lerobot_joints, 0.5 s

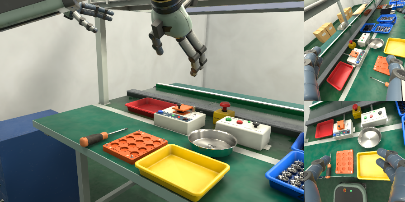R joints 38 107 24 35 -85 60, 532 -375 303, 61 24 -75, 2 -96 -29, 94, tips 0 -58 146, 12 53 147, -12 53 147. L joints 2 108 30 53 -68 12, 614 7 391, 55 -72 -41, -83 -45 -33, 126, tips 0 75 145, 12 -74 147, -12 -74 147. Torso joints 597. Camera 45 -719 371, 72 63 -28, 66 -75 1
{"right_j1.pos": 38.3, "right_j2.pos": 107.0, "right_j3.pos": 24.3, "right_j4.pos": 34.8, "right_j5.pos": -84.5, "right_j6.pos": 60.1, "right_grip.pos": 74, "right_thumb_x.pos": 0.0, "right_thumb_y.pos": -57.9, "right_thumb_z.pos": 145.6, "right_index_x.pos": 11.5, "right_index_y.pos": 52.9, "right_index_z.pos": 146.6, "right_middle_x.pos": -11.5, "right_middle_y.pos": 52.9, "right_middle_z.pos": 146.6, "left_j1.pos": 1.9, "left_j2.pos": 107.6, "left_j3.pos": 30.4, "left_j4.pos": 53.2, "left_j5.pos": -67.8, "left_j6.pos": 11.9, "left_grip.pos": 100, "left_thumb_x.pos": 0.0, "left_thumb_y.pos": 75.2, "left_thumb_z.pos": 145.4, "left_index_x.pos": 11.5, "left_index_y.pos": -74.1, "left_index_z.pos": 146.5, "left_middle_x.pos": -11.5, "left_middle_y.pos": -74.1, "left_middle_z.pos": 146.5, "t1.pos": 597.3}

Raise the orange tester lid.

{"right_j1.pos": 21.5, "right_j2.pos": 100.2, "right_j3.pos": 76.5, "right_j4.pos": 21.0, "right_j5.pos": -74.0, "right_j6.pos": 62.6, "right_grip.pos": 60, "right_thumb_x.pos": 0.0, "right_thumb_y.pos": -47.9, "right_thumb_z.pos": 146.6, "right_index_x.pos": 11.5, "right_index_y.pos": 40.4, "right_index_z.pos": 146.6, "right_middle_x.pos": -11.5, "right_middle_y.pos": 40.4, "right_middle_z.pos": 146.6, "left_j1.pos": 1.9, "left_j2.pos": 107.5, "left_j3.pos": 30.5, "left_j4.pos": 53.2, "left_j5.pos": -67.8, "left_j6.pos": 11.8, "left_grip.pos": 100, "left_thumb_x.pos": 0.0, "left_thumb_y.pos": 75.2, "left_thumb_z.pos": 145.4, "left_index_x.pos": 11.5, "left_index_y.pos": -74.1, "left_index_z.pos": 146.5, "left_middle_x.pos": -11.5, "left_middle_y.pos": -74.1, "left_middle_z.pos": 146.5, "t1.pos": 597.3}
